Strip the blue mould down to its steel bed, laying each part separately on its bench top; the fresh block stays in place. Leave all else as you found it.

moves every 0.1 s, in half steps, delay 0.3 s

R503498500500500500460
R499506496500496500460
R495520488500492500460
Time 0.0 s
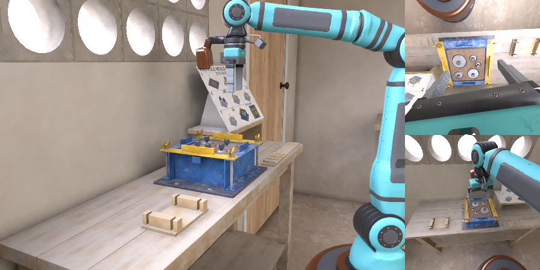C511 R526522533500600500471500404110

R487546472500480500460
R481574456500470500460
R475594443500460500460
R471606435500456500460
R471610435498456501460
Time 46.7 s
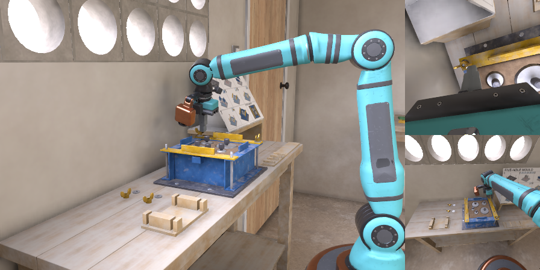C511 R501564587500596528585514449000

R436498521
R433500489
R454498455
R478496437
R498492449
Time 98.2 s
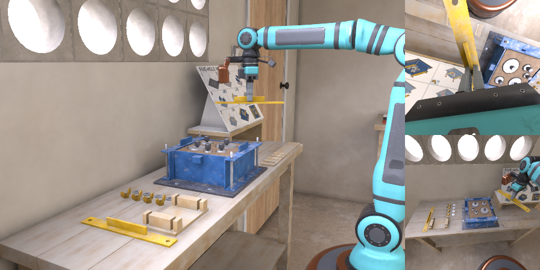C511 R547537598499600499506500400005

R566554604502454499500
R563560601502456499500
R560566601502456499500
R559570597500456500500
R557576594500454500500
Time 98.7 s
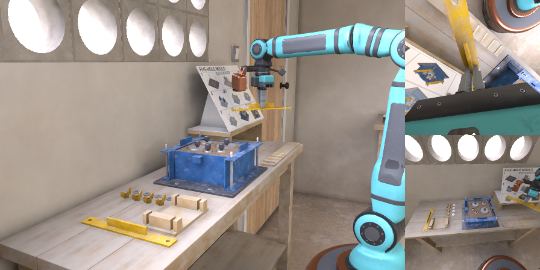C511 R563547620500600500540500408005

R557582588500454500500
R557588582502456499500
R554594575502456499500
R552602566502456499500
R541606551500460500500
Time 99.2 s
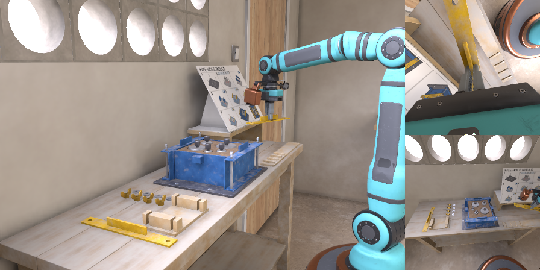C511 R573561639499600499566500425005

R530608535500468500500
R516594518500478500500
R507574508
R503548500
R503532497
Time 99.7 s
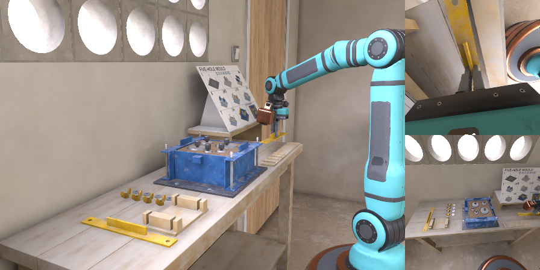C511 R583584653500600499586500448005

R500518497
R500506497
hold
hold
hold
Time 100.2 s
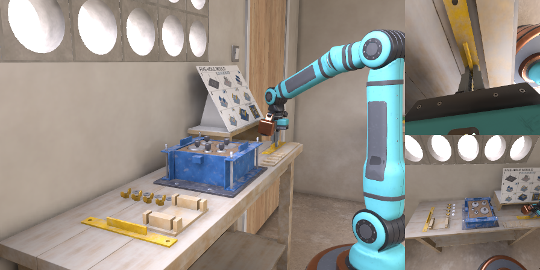C511 R584596654500600500588500453005

hold
R502498499500500500518
hold
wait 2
R500490497
R500476497
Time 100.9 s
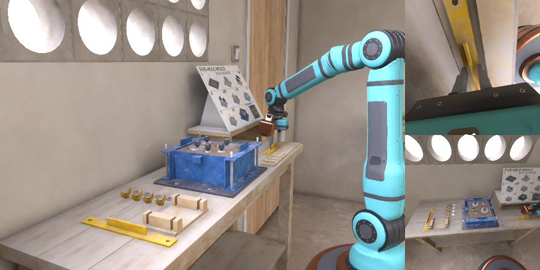C511 R584596654500600500588500453023

R498456494
R494436490
R482428473
R461430449
R442436426500498500526
R429442411
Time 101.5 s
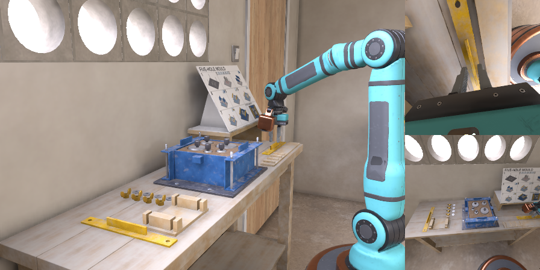C511 R583591654500600500588500453023

R426446405
R424448402
R424450402
R423450400
R423452400
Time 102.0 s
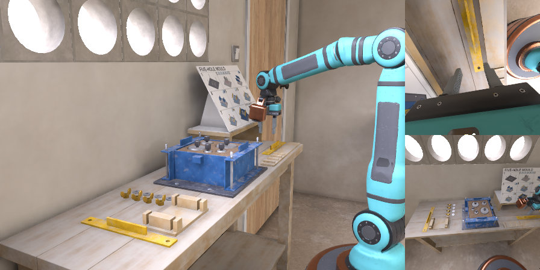C511 R570576637501600500588499453049

R423452400
R421454399
R421456399
R420460397
R420466397
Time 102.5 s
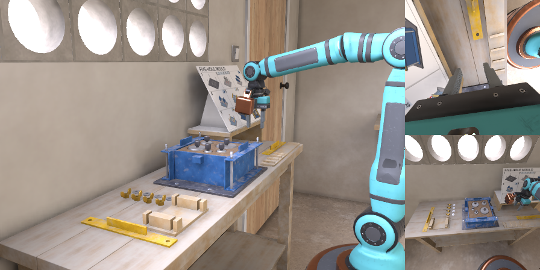C511 R554566616501600500588499453049

R419474396
R419480396
R421494402
R429512411
R443538430
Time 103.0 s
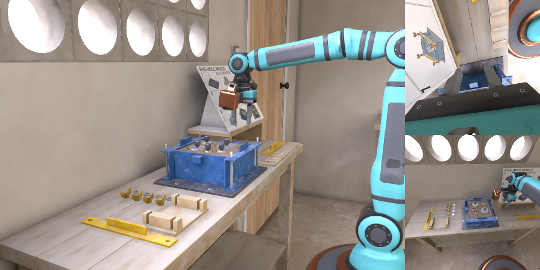C511 R538559596501600500588500453049

R462566453
R482580476
R494578490
R500562497
R502544499
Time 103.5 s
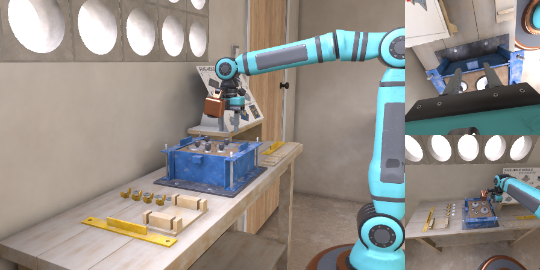C511 R524565578501600500588499453049

R502526499
hold
hold
hold
hold
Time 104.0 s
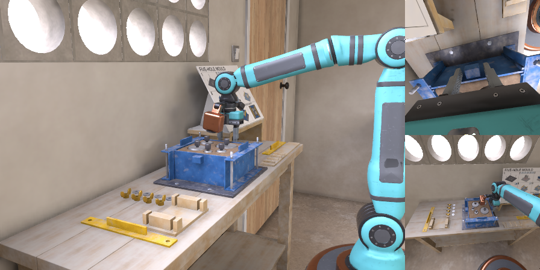C511 R523577577500600500588500453049

R503498500500500500460
R503498500500500500460
R502498499500500500460
R502498499500500500490
R500494500501500502490
R500488500501500502490
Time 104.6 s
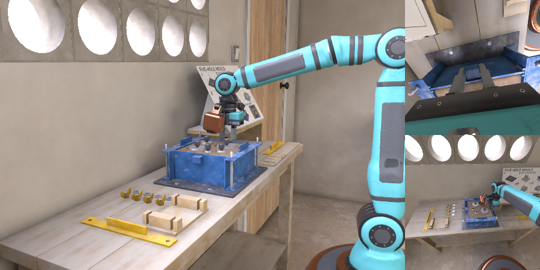C511 R523577577500600500588500453031

R500480500
R502468499
R503450500
R503432500
R502412499498502501500
R502402499
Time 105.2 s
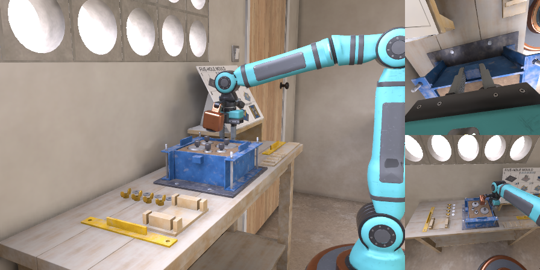C511 R523575577500600501589500453032

R502400499
R500402500
R502406499
R500412497
R491424487502500499500
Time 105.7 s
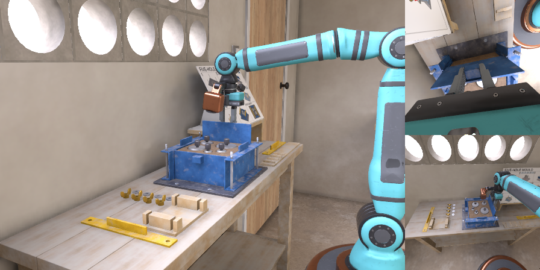C511 R523559577500600500588500453032

R474442467504500499500
R451460442506500498500
R431472420506498498500
R419478406507498496500
R414482400507500496500
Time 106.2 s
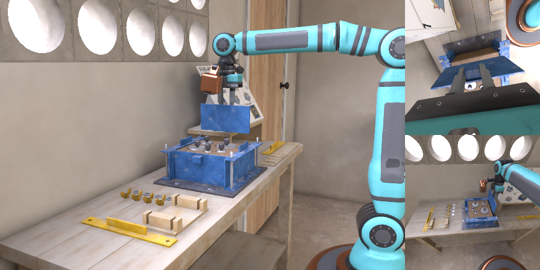C511 R521542574501600502588500453032

R414486397507500496500
R413488398507500496500
R413492398507500496500
R414496400507500496500
R414500400507500496500
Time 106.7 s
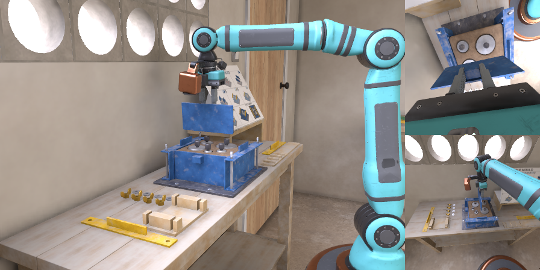C511 R503539554504600508588500453032

R415504401507500496500
R415510401507500496500
R415516401507500496500
R417524403507498496500
R417530403507498496500
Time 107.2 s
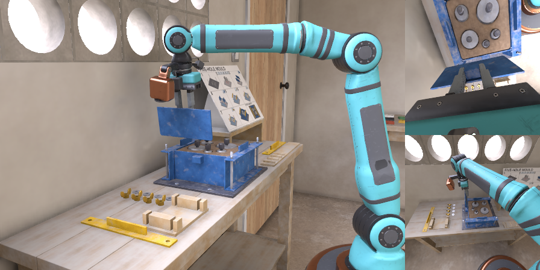C511 R485540532508599514588500453032

R419536406507500496500
R421540407507500496500
R423546410507500496500
R425552409507500496500
R429560414509500495500
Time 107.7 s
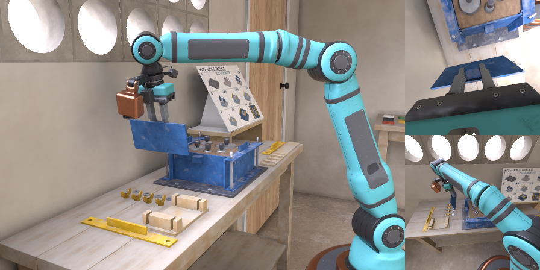C511 R466547511511597520588500453032

R430566418509500495500
R440574430509500495500
R456580448507500496500
R475576468507500496500
R490560485
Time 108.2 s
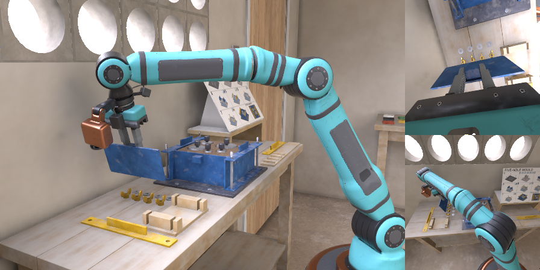C511 R450561492514595527588500453032

R499542496
R502526499
R503512500
R503502500
hold
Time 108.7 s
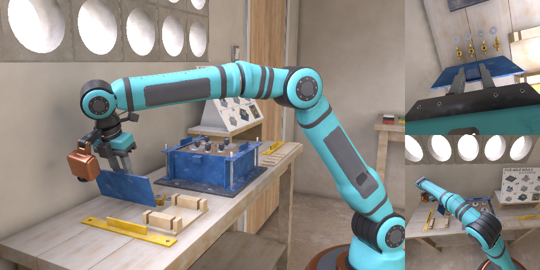C511 R445577486516594530588500453032

hold
R495496491501500502507
R490500479498500501500
R483508465495500504500
R478516456488500508500
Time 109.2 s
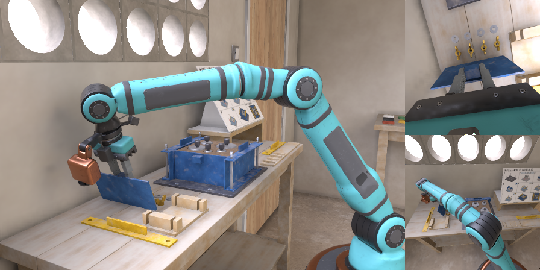C511 R445579486516594530588500453032

R475526453482500510500
R477534454476500512500
R479540460473500515500
R481542466470500518500
R487542472470500518500
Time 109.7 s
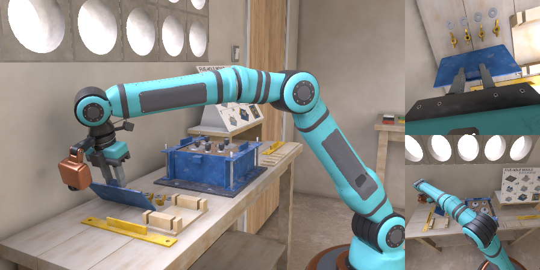C511 R441582477513596524588500453032

R489536478472500516500
R493530485479500513500
R497528490487500509500
R499512496
hold
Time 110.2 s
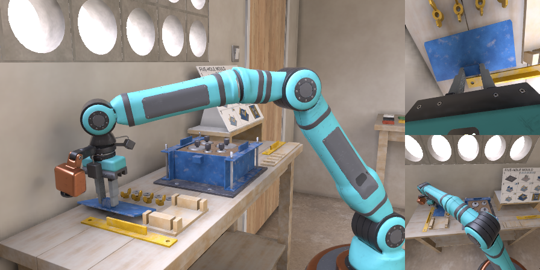C511 R437591470502600504588500453032

R501492502498500501500
hold
hold
R501498502500500500518
hold
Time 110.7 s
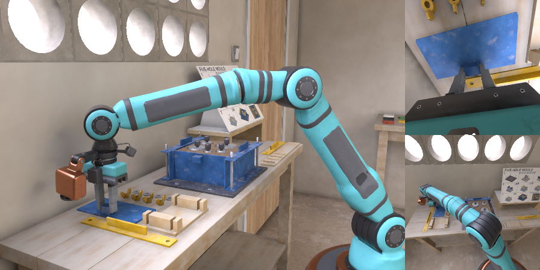C511 R436594469500600500588500453032

hold
hold
R503488500
R503472500
R505448503
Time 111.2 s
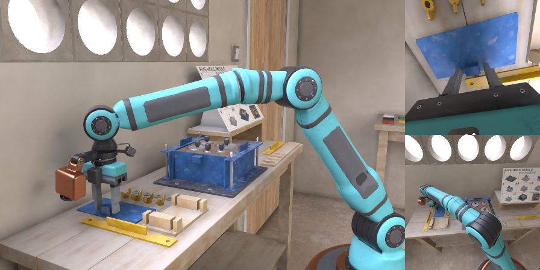C511 R436594469500600500588500453050

R509426508
R527418522
R551422544
R574434565
R590444581
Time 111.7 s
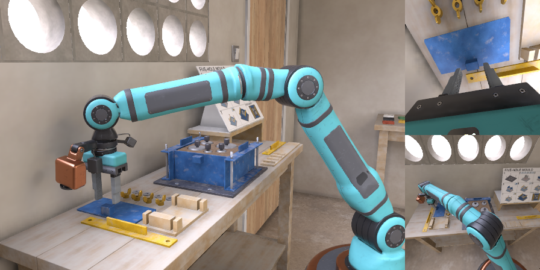C511 R437586470500600500588500453050

R598454587
R601460590
R602462592
R602464592
R603466593
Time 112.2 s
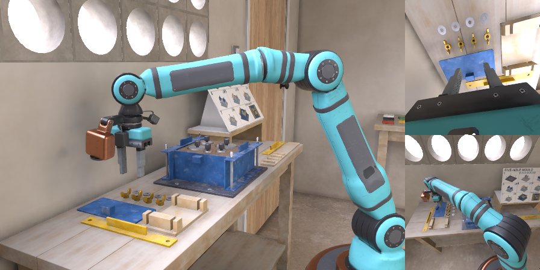C511 R453574485500600500588500453050

R603468593
R603472593
R603476593
R599482591
R591484585
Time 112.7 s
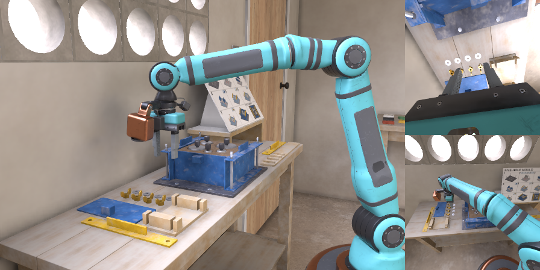C511 R475567505500600500588500453050

R574500568
R549522545
R526546525
R512560511
R505558503
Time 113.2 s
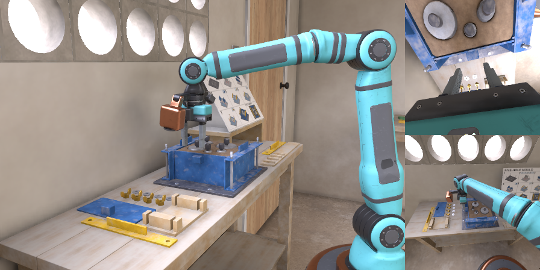C511 R493565523500600500588500453050

R503544500
R503526500
hold
R503502500
hold
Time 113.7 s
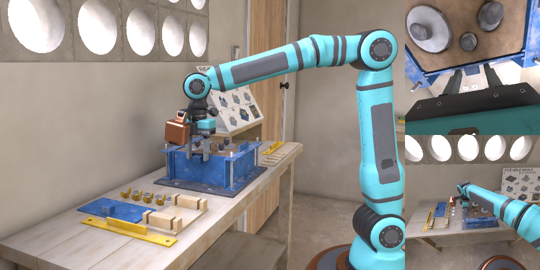C511 R495575525500600500588500453050

hold
hold
hold
R501498502
R503498503
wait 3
R501496502500500500460
R501496502500500500460
